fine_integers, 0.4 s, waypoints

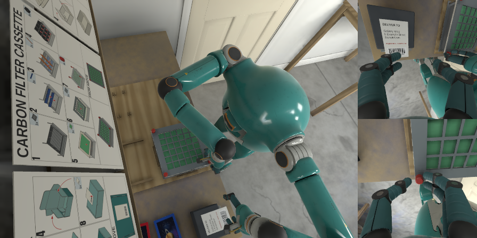R 317 117 92, -7 -2 -100, -14 -99 3, 23, tips 0 -20 145, 12 20 146, -12 20 147. L 371 306 186, 0 -33 -94, -14 -93 33, 67, tips 0 43 145, 12 -41 147, -12 -41 146. Base. Camera 630 203 1004, -27 -32 -91, -90 42 11
31686,11733,9213,31079,-2163,-1031,2349,0,-2046,14496,1151,1996,14645,-1152,2028,14699,37054,30573,18600,27976,-1928,332,6695,0,4278,14537,1151,-4129,14662,-1152,-4124,14643,0,0,0

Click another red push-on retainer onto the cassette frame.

31550,11646,10873,31369,-2186,-25,2361,0,-2064,14497,1152,2069,14656,-1151,2074,14701,37047,30567,18603,27977,-1928,334,6659,0,4246,14583,1152,-4080,14675,-1151,-4076,14673,-9,0,0
